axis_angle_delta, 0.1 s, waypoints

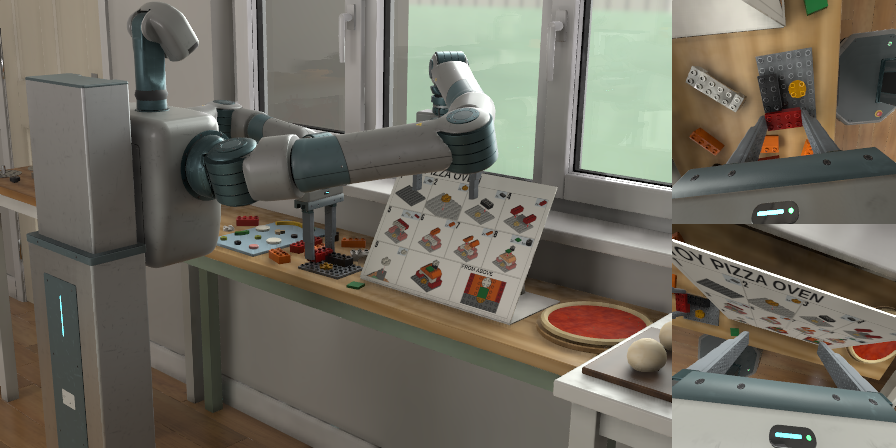R 543 -374 242, 0 0 -100, 13 -99 0, 128. L 512 -22 33, 0 0 -100, -100 -4 0, 63. Base. Camera -1018 -1534 692, 70 67 -26, 69 -72 0

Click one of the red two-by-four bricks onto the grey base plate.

right position: 0.0 0.0 0.0; rotation: -0.85 0.16 -0.51 0.3
left position: 0.0 0.0 -0.8; rotation: 0.31 0.35 0.88 0.9; gripper: 5.1
base: 0.0 -0.1 0.0
